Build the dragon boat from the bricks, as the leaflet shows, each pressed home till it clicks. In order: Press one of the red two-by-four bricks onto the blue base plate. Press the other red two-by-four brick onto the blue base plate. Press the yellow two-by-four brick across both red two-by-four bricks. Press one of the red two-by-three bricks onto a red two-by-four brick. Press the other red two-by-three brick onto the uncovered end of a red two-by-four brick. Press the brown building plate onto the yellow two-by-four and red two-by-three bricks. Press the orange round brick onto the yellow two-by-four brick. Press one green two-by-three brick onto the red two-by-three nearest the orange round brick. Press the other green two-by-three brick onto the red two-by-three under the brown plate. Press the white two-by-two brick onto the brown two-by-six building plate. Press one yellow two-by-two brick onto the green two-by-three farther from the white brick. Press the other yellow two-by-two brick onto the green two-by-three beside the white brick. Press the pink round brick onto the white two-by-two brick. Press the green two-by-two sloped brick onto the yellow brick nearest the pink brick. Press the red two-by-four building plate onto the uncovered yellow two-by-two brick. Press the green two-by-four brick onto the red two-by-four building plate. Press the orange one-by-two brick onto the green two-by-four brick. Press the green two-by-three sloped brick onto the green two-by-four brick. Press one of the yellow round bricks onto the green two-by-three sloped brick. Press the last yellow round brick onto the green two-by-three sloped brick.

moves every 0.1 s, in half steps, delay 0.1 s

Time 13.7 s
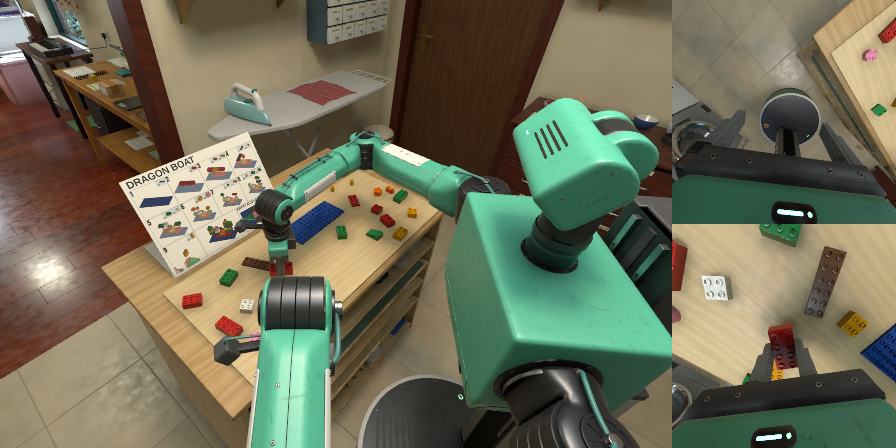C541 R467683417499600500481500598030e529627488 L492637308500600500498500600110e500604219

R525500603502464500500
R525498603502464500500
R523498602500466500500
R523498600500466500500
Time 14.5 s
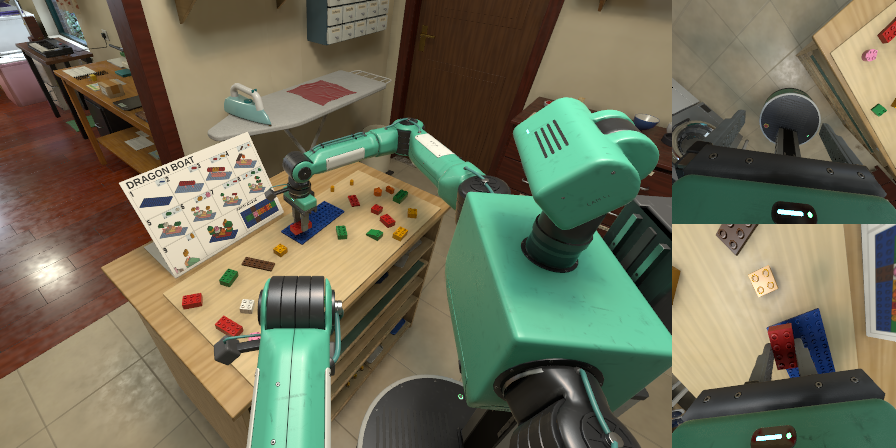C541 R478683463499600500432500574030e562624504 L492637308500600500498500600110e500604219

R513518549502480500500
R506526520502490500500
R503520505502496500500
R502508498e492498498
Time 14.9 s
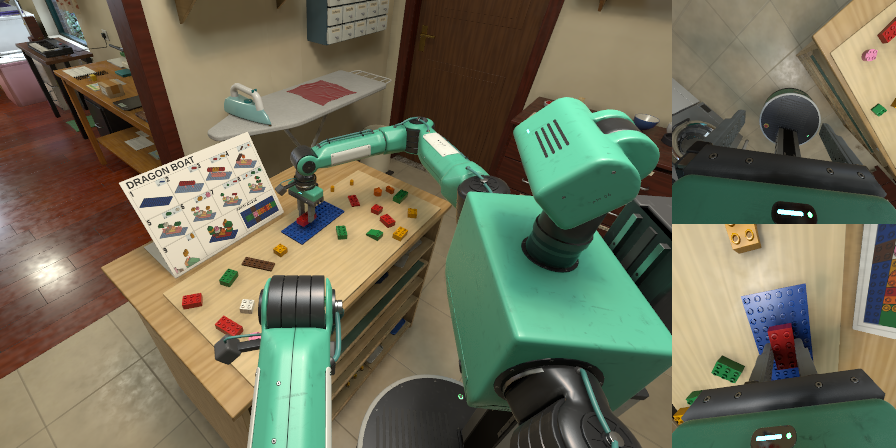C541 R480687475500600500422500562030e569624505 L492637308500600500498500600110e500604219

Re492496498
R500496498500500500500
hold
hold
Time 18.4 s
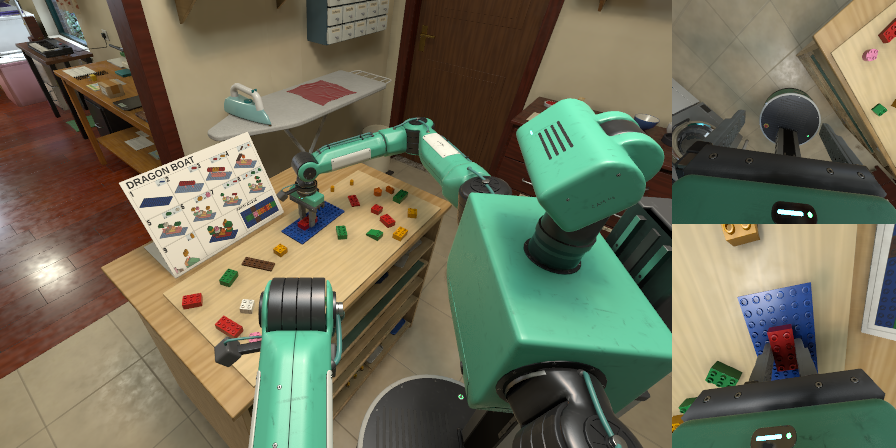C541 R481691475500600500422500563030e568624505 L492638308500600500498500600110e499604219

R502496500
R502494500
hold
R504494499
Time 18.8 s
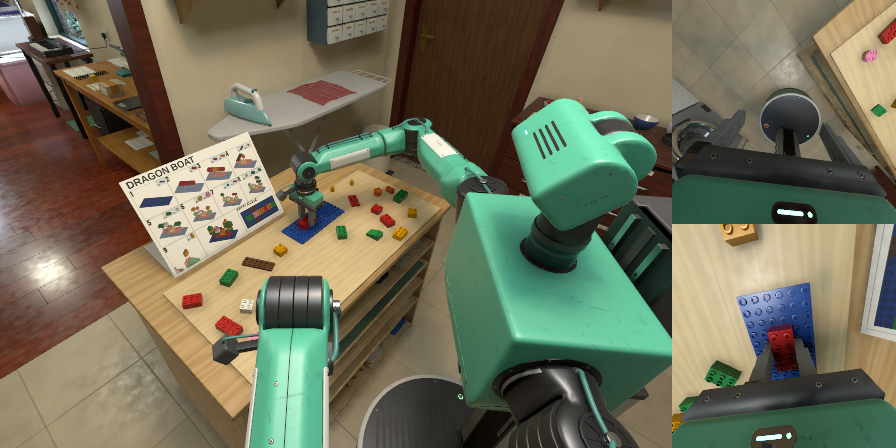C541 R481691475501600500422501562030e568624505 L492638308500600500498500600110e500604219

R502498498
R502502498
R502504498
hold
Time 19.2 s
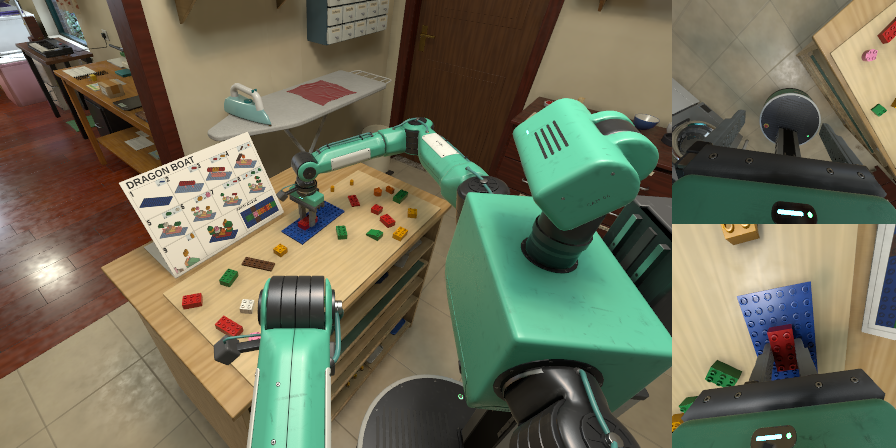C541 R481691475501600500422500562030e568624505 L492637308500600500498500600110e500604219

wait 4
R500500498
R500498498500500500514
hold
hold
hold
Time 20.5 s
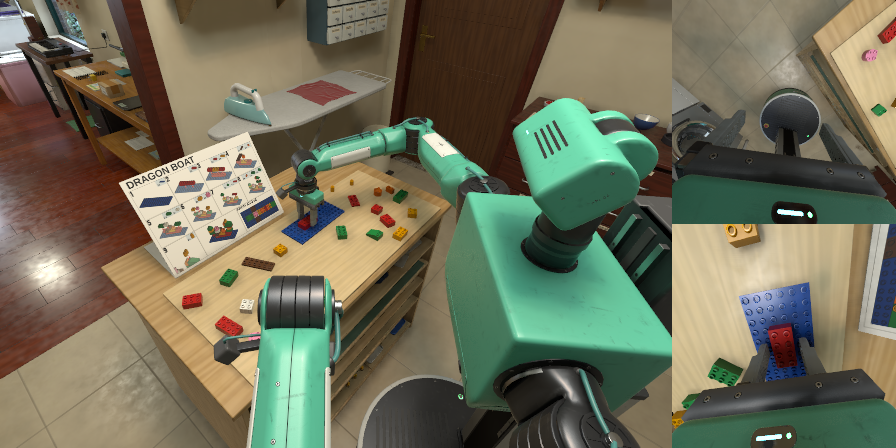C541 R481688475500600500422500562044e568624505 L492637308500600500498500600110e500604219

R502488498
hold
R500498498500500500468
hold
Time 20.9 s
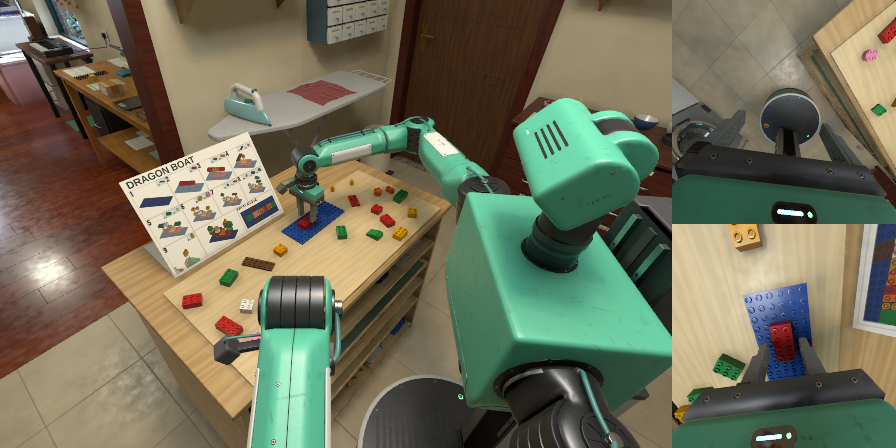C541 R481685475500600500422500562044e569623505 L492637308500600500498500600110e500604219

hold
hold
hold
R502504498
R502508498
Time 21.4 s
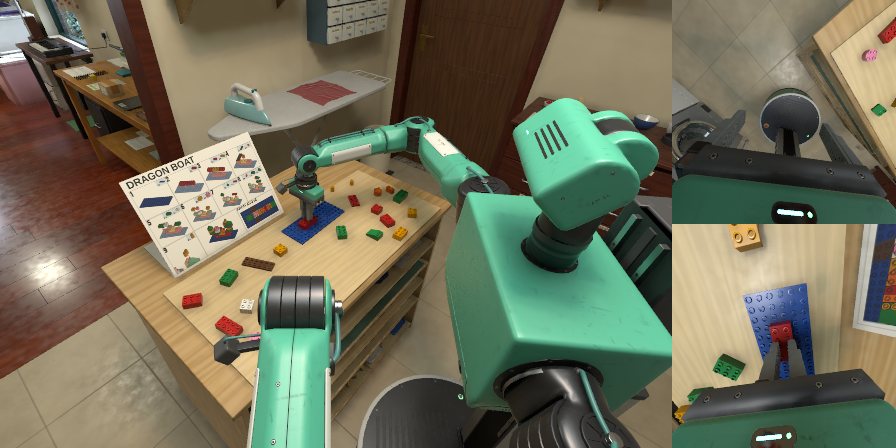C541 R481685475500600500422500562012e569623505 L492637308500600500498500600110e500604219

R502514498
R502516498
R502522498
R502528498
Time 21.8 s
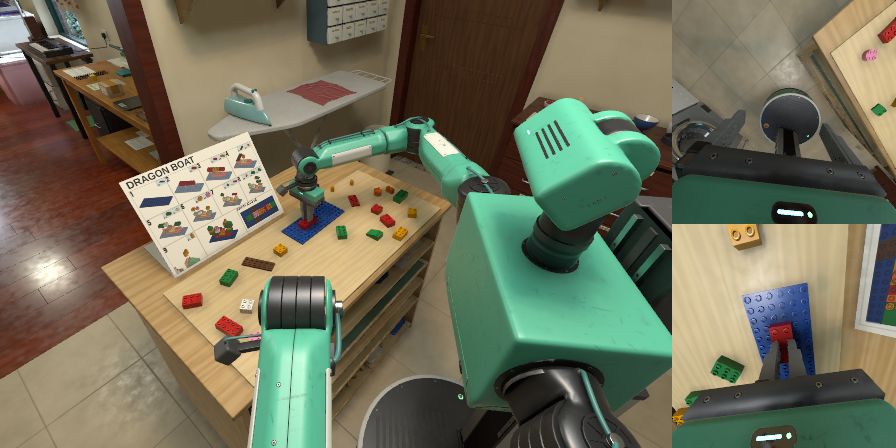C541 R481687475499600500422499562012e569624505 L492637308500600500498500600110e500604219

hold
hold
R500512498
R500502498500500500508
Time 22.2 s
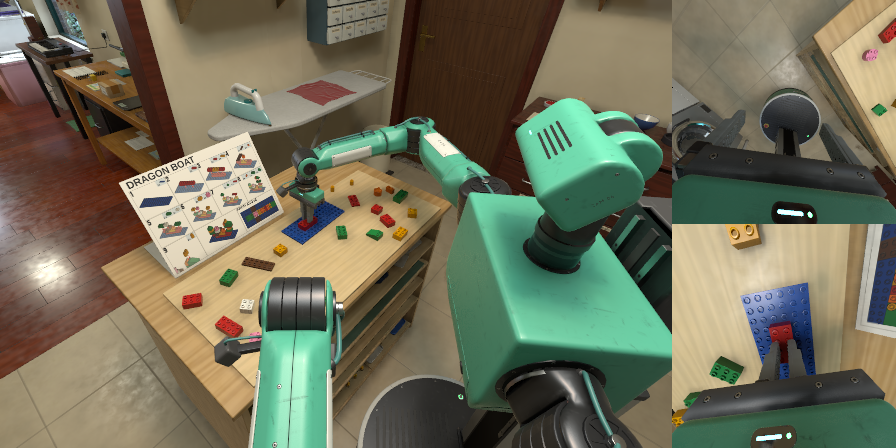C541 R481687475500600500422499562012e569624505 L492638308500600500498500600110e500604219

R500500498
hold
hold
R501498496500500500530
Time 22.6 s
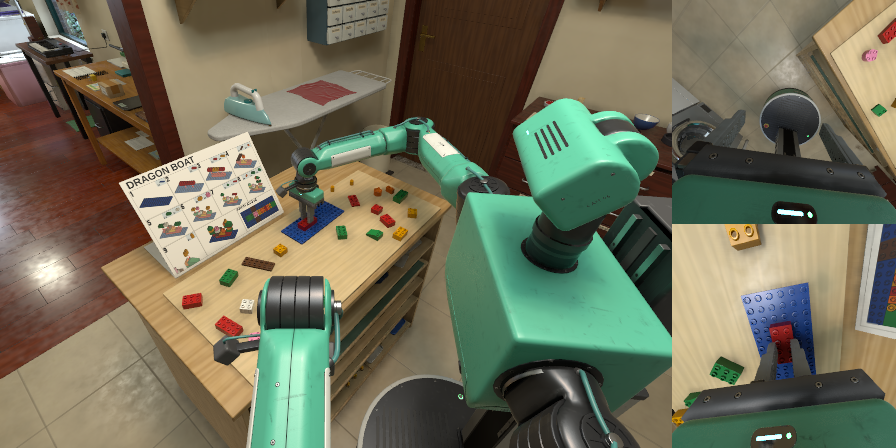C541 R481687475500600500422499562020e569624505 L492637308500600500498500600110e500604219

R496484487500506500500
R489468471500514500500e476492495
R479472441500524500500e453496489
R468488414500534500500e432502482
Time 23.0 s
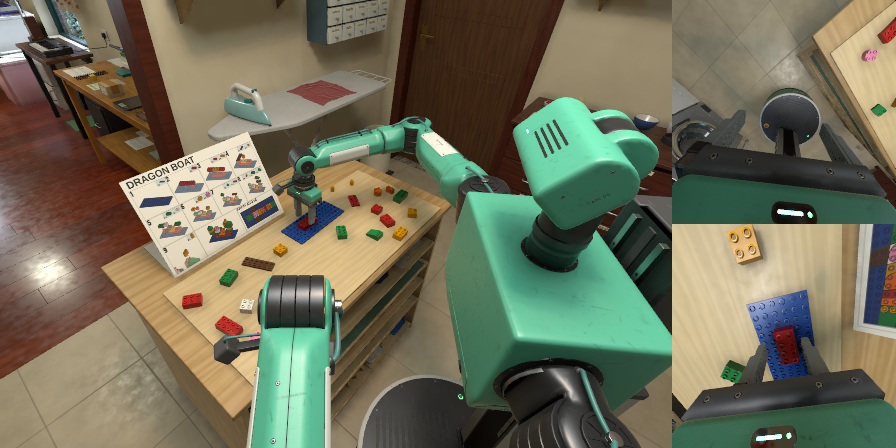C541 R479684471500600500427500568050e567623505 L492637308500600500498500600110e500604219

R462496405500538500500
R460496404500538500500
R464496403500538500500
R464496403500538502500
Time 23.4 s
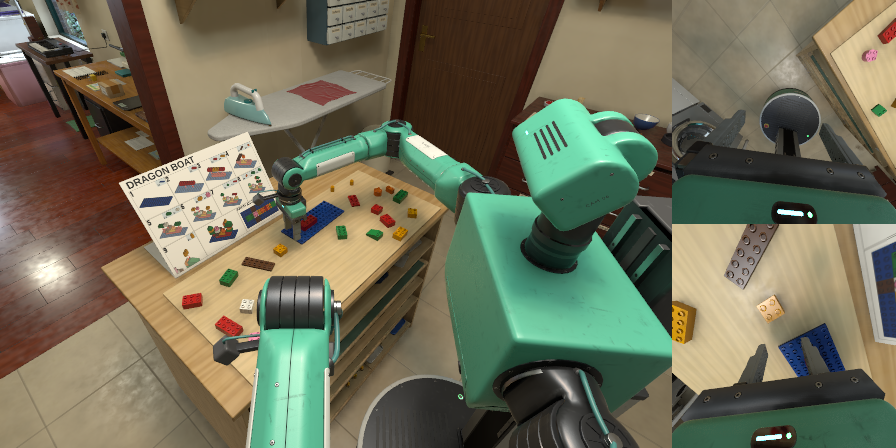C541 R470683450500600500449500586050e551625500 L492637308500600500498500600110e500604219

R462496403500538502500e419504457
R462498405500538500500e416500451
R462496405500536500500
R462498403500536500500
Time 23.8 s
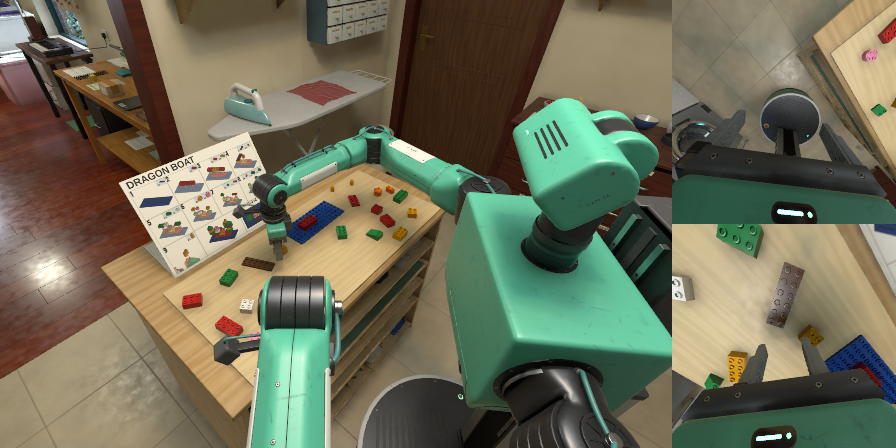C541 R461683429500600501476499597050e534626491 L492637308500600500498500600110e500604219

R464498405500538502500
R462498405500538502500
R462496405498538500500
R464496405498538500500e435504426
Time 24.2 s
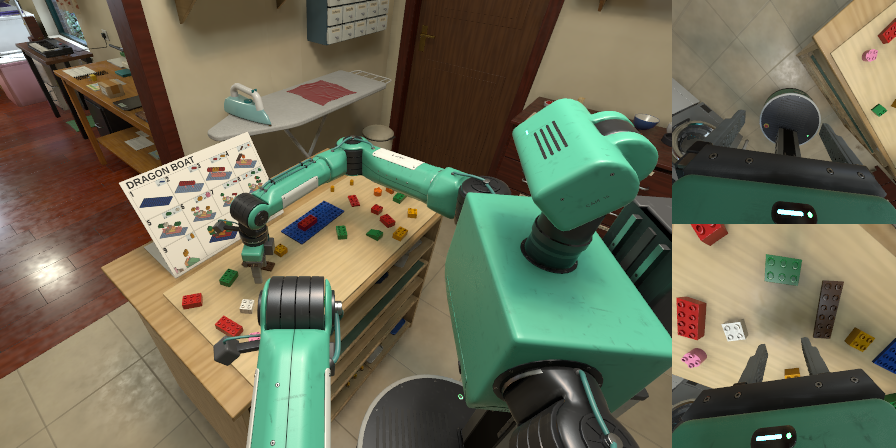C541 R452682407500600501505499600050e517628478 L492637308500600500498500600110e500604219

R464498405500536502500e438496422
R462498405500536502500
R461498407500538502500
R465502411500536502500
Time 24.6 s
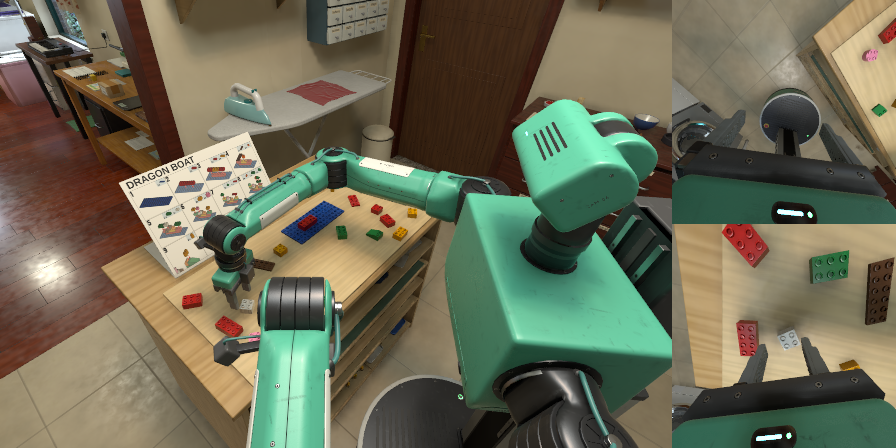C541 R443682386500600500534500594050e503628461 L492637308500600500498500600110e500604219

R476516436500526502500
R489528465500516502500
R496522489500508502500
R500510498
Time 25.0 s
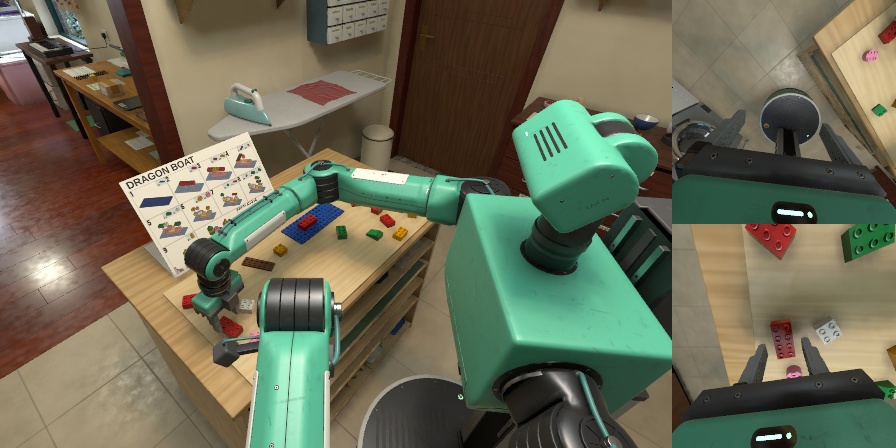C541 R438687374500600501550500587050e496631447 L492638308500600500498500600110e500604219

R502502502
R504500503500500500500
R502498502
hold
R502498500
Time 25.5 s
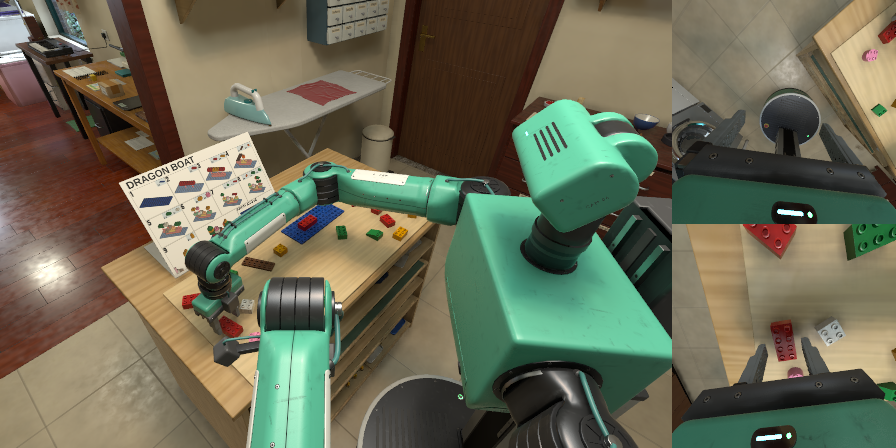C541 R438688374500600500551500586050e496632447 L492637308500600500498500600110e500604219

R504506501
R506514501
R504520501
R502524500
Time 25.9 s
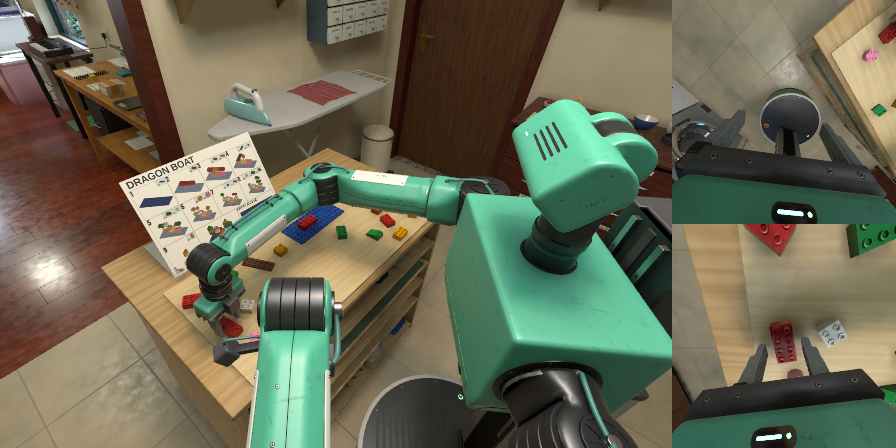C541 R438690374500600500551500586050e496633447 L492637308500600500498500600110e500604219

R502518500
R502508500
hold
hold
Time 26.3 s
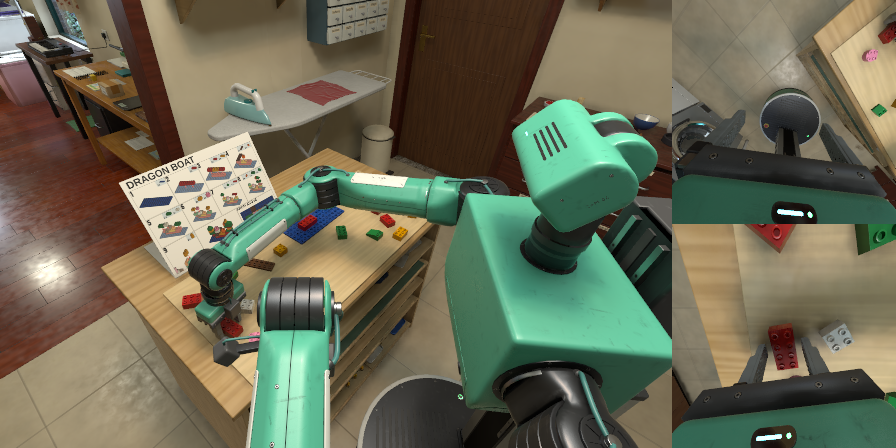C541 R438693374500600500551500586050e497635446 L492637308500600500498500600110e500604219

R504498501500500500471
hold
R502498502
Re498494498
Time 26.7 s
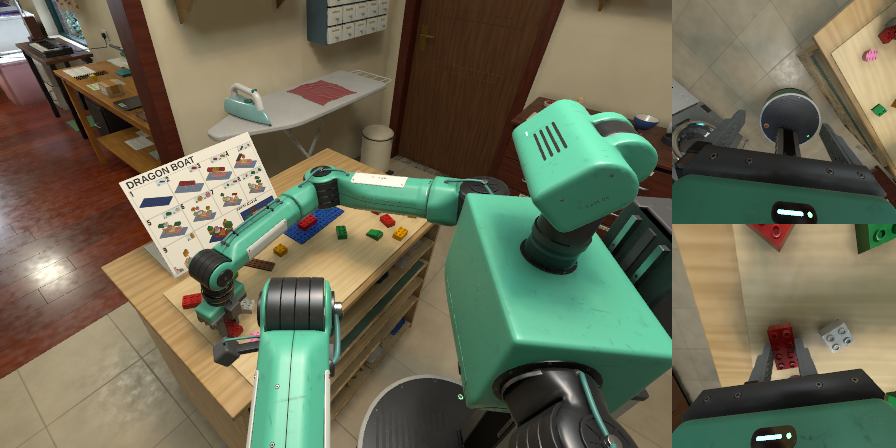C541 R438693374500600501551500586030e497635446 L492637308500600500498500600110e500604219

hold
hold
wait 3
R504498503
hold
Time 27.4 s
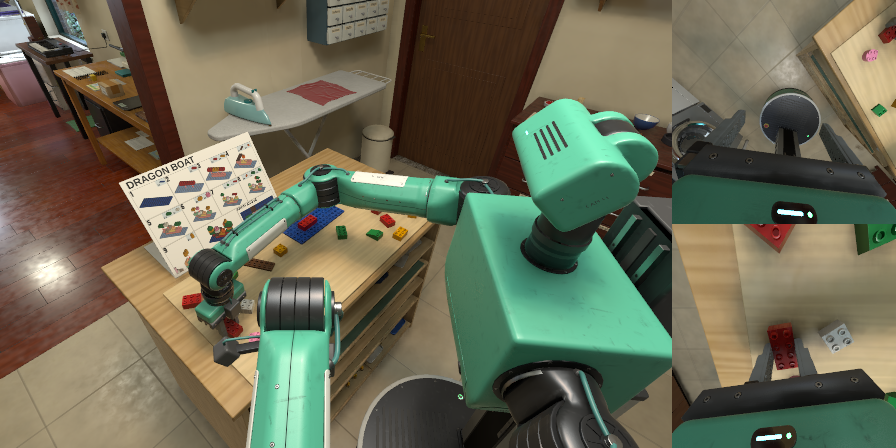C541 R438693374500600501551500586030e497634446 L492638308500600500498500600110e500604219

hold
hold
R503476505498496500500
R507454514498488500500
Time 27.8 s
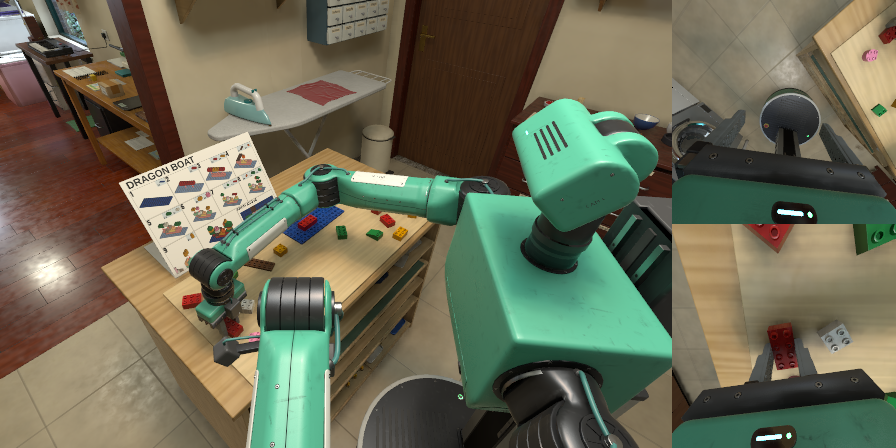C541 R439693374500600500550500586030e497634447 L492638308500600500498500600110e500604219

R520450543500478500500
R536460574500470500500
R543476592500468500500e545482582
R544492596500468500500
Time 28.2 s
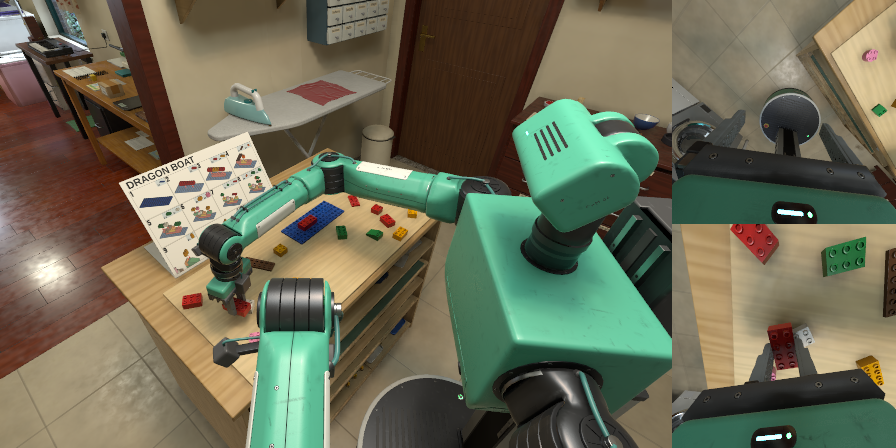C541 R444683386499600500534500594030e501630456 L492638308500600500498500600110e500604219

R544496596500468498500
R546498597500468498500
R546498595500466500500
R546498597500466500500e568490567
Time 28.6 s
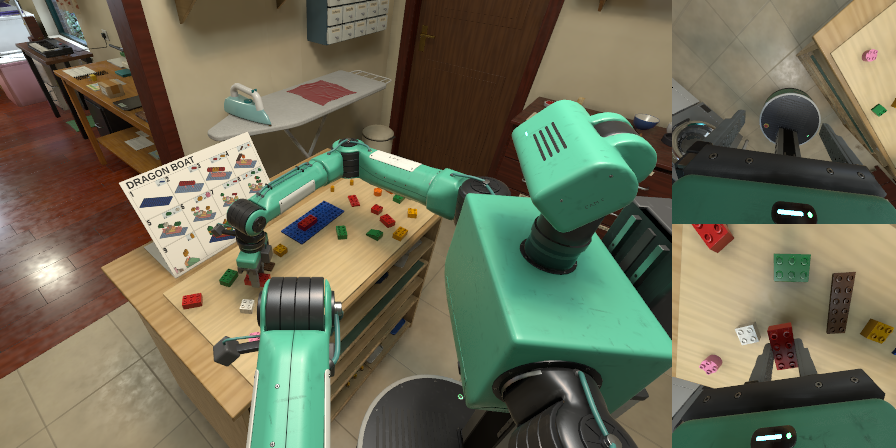C541 R452683405499600500512500599030e514628475 L492637308500600500498500600110e500604219

R546498597500468498500
R545496594500468498500
R545498594502468500500
R545498594502468500500
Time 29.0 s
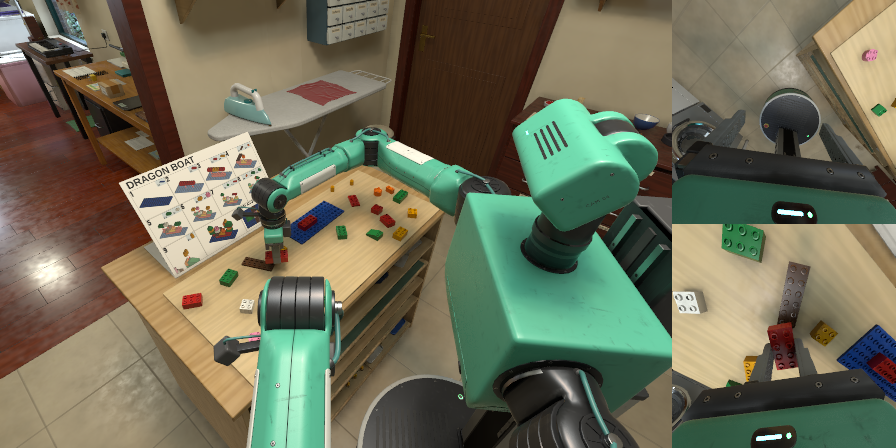C541 R463683429500600500483500599030e531626489 L492637308500600500498500600110e500604219

R545496594500466500500
R545496594500466500500
R545496594500468500500e577488532
R545496594500468500500e576482527
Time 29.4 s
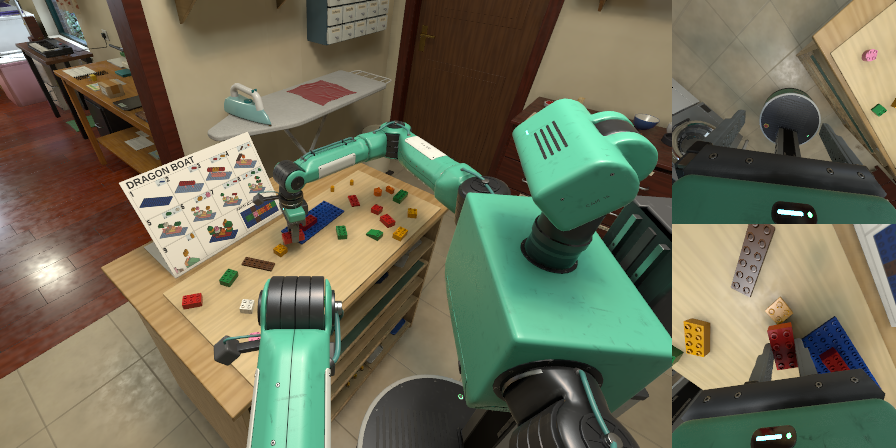C541 R473682450499600500458500591030e550625500 L492637308500600500498500600110e500604219

R545498594502466500500
R545496594502466500500
R545496594500468500500
R545498594500468500500
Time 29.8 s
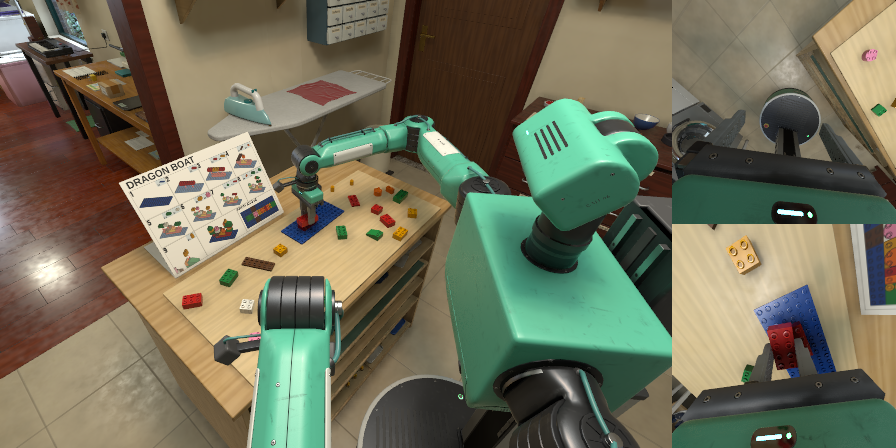C541 R482682469499600500439500579030e568622505 L492637308500600500498500600110e500604219

R540506585502470500500
R533516568502474500500
R520526541502484500500
R508530512500494500500
